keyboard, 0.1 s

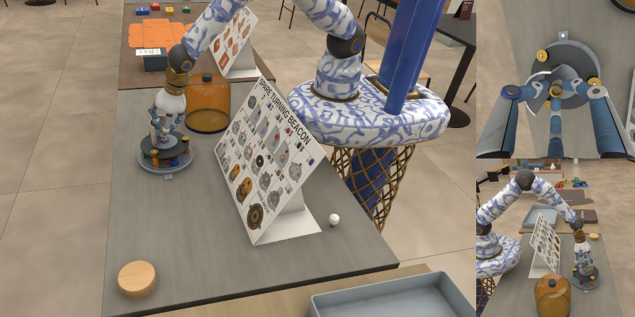R -205 606 946, -28 95 12, 88 31 -37, 26, tips 0 -21 147, 18 10 147, -17 11 146. Base. Camera 722, 2 60 80, 100 -4 0

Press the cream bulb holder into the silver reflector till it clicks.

> r5 w1 k1 l3
